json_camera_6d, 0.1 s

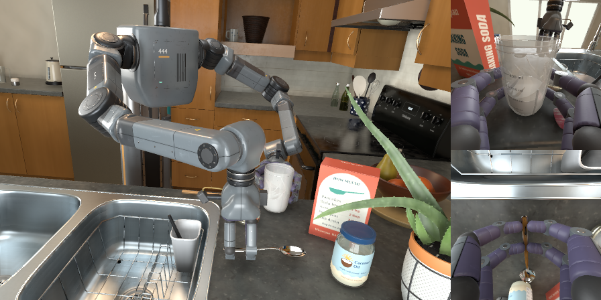R 34 233 694, 1 94 33, 4 -33 94, 7, tips 22 -14 156, 22 12 156, -22 10 157, -22 -11 157. L 156 129 922, -12 47 -88, -99 -9 9, 74, tips 22 47 176, 22 -46 176, -22 -45 176, -22 46 176. Camera 1394, 6 -94 -34
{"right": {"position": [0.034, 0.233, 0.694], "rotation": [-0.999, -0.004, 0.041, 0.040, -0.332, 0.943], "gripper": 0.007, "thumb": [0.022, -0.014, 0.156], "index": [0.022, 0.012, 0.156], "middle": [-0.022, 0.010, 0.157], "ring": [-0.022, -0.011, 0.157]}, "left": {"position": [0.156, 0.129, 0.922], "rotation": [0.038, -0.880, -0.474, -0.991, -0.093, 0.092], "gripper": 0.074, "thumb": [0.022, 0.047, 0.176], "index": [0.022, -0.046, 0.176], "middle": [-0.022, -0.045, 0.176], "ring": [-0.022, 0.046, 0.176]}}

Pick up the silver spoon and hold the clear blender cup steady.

{"right": {"position": [0.034, 0.209, 0.687], "rotation": [-1.000, -0.014, -0.028, -0.023, -0.316, 0.949], "gripper": 0.000, "thumb": [0.022, -0.010, 0.153], "index": [0.022, 0.005, 0.151], "middle": [-0.022, 0.006, 0.154], "ring": [-0.022, -0.006, 0.153]}, "left": {"position": [0.156, 0.129, 0.923], "rotation": [0.038, -0.880, -0.474, -0.991, -0.093, 0.092], "gripper": 0.060, "thumb": [0.022, 0.034, 0.174], "index": [0.022, -0.027, 0.173], "middle": [-0.022, -0.026, 0.172], "ring": [-0.022, 0.026, 0.173]}}
